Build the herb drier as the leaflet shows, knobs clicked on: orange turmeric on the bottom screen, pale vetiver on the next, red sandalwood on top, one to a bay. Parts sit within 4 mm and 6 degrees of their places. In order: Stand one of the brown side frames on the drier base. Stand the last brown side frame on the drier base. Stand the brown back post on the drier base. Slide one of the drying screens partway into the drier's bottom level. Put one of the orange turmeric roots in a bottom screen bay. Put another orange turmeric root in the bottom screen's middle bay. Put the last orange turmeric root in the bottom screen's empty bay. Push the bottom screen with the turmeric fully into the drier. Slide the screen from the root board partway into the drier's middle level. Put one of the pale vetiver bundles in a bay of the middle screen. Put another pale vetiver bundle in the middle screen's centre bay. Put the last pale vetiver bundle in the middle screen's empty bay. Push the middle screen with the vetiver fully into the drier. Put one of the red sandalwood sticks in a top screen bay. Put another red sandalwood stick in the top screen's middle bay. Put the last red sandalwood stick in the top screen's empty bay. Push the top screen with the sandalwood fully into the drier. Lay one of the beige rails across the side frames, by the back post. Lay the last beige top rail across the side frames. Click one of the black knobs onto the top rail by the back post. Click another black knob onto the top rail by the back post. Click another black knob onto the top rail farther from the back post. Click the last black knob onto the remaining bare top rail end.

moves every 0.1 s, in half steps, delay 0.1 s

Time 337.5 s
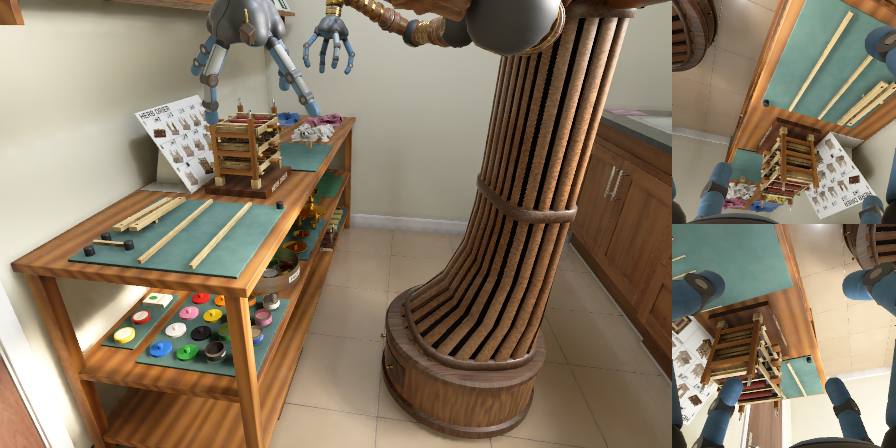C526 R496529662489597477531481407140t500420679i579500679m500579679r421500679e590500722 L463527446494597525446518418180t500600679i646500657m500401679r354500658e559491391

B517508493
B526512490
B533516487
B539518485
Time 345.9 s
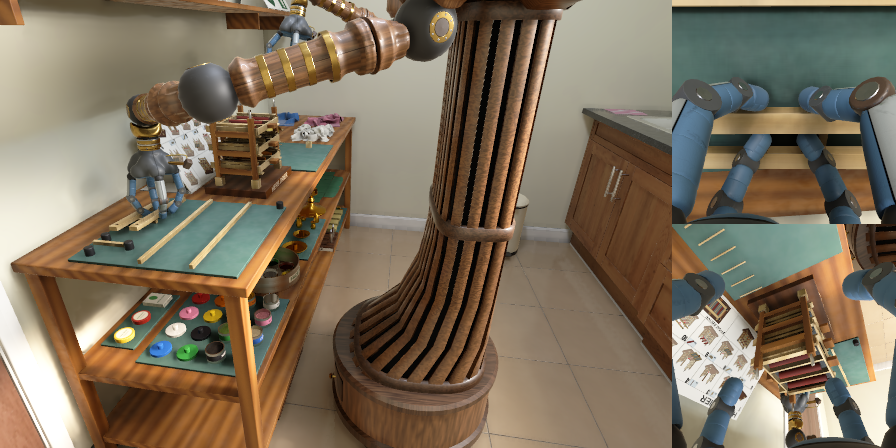C526 R461529658486597479518481403140t500420679i579500679m500579679r421500679e562500704 L374617514499600494558496419042t500531679i531500679m500469679r469500679e445525443

Lt500499500i494500500m500501500r505500500
Lt500497498i496500497m500504498r504500498
Lt500494497i491500495m500509496r508500495
Lt500490495i488499493m501514493r513501493
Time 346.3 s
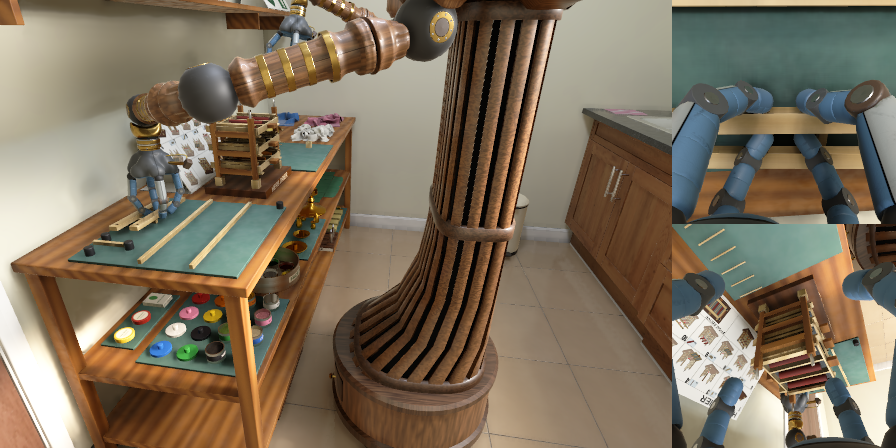C526 R461529658486597479518481403140t500420679i579500679m500579679r421500679e562500704 L374616514499600494558496419038t500529679i528501679m500471679r472499679e445525443

hold
Li490497495m502510495r510503495
Lt500494497i491495496m503509496r510505495
Lm504509496
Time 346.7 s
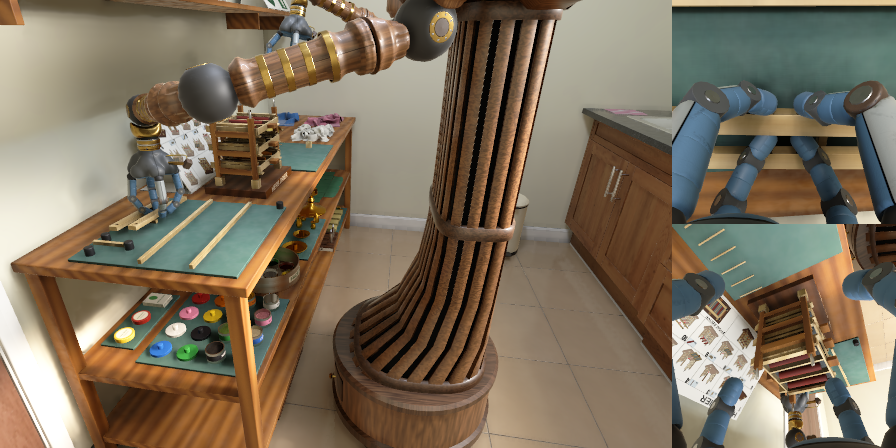C526 R461529658486597479518481403140t500420679i579500679m500579679r421500679e562500704 L374617514499600494558496419032t500526677i525503677m498475677r474497677e445525443

Li492494496r510506495
L501490498
L501474498r510507495
L504452499
L508430500i492493496m505509496r510508495e494466493
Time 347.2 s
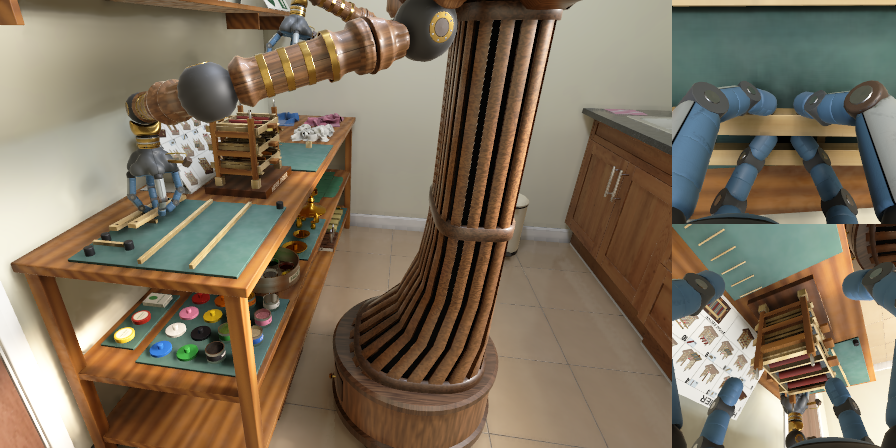C526 R461529658486597479518481403140t500420679i579500679m500579679r421500679e562500704 L375613514499600494558496418032t500526677i525502677m498474677r474498677e445522441

L519416503502500499500e494458487
L536410509e499458480
L547408512503502497500t500493497i492492496m506509496r510509495e500462479
L551408513e501462481
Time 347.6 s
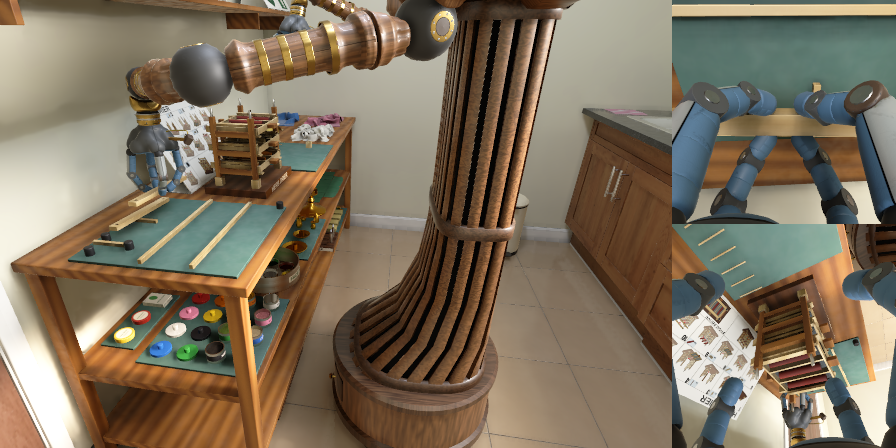C526 R461529657486597478518481403140t500420679i579500679m500579679r421500679e562500704 L379597515498600495558497418032t500526677i525502677m498474677r474498677e444515437

L554408514503502497500e502464483
L554408516e502464485
L552408517503502497500e500462492
L551410519503502497500e498460499
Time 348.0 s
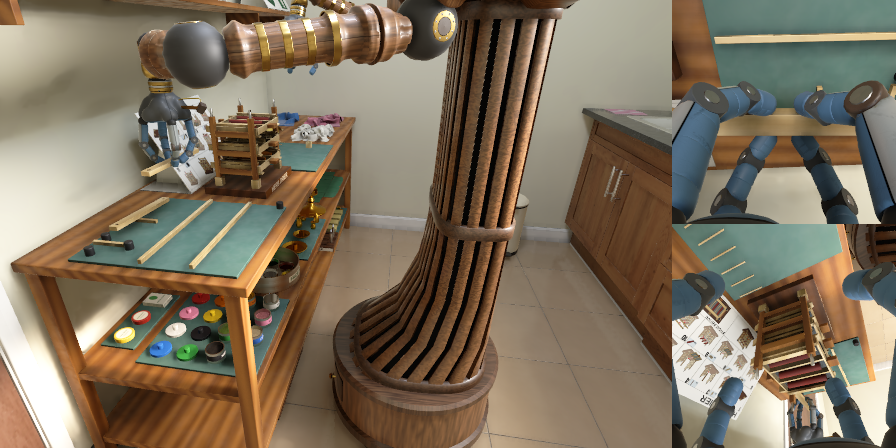C526 R461529658486597478518481403140t500420679i579500679m500579679r421500679e562500704 L390577519499600497557498418032t500526678i525502677m498474677r474498677e445506431

Re494498500 L546408523i492491497m507509496e495458505
L536408534503502497500e491458519
L522414550e485456542
L506426567
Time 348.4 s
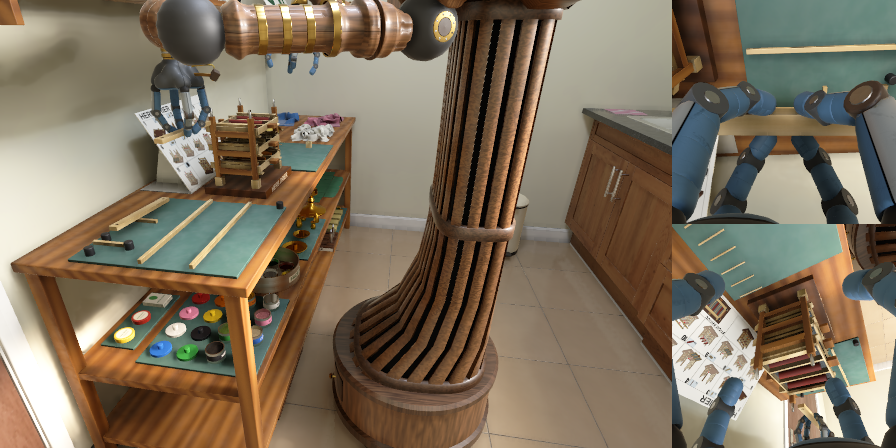C526 R461529657486597479518481403140t500420679i579500679m500579679r421500679e562500704 L399557525499600499555500417032t500526678i525501678m498474677r474498677e445497431

L498444582t499493497i491492496m508509496
L503464595
L515484600e481486590
L521494600501500502500e485490589
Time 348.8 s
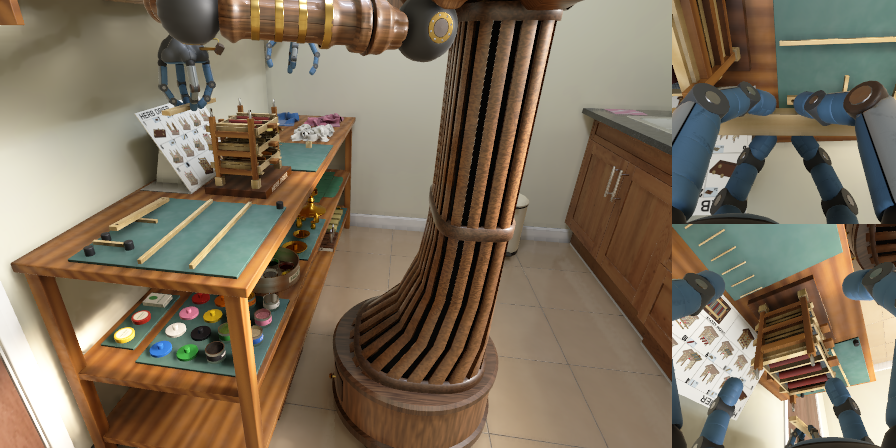C526 R461529658486597479518481403140t500420679i579500679m500579679r421500679e562500704 L401544546501600499555499417032t500526678i525502678m498474677r474498677e439489453

L523496597e488498592
L523498599e494498591
L523500599t499493496m509509495e496498599
L523498599e502496597
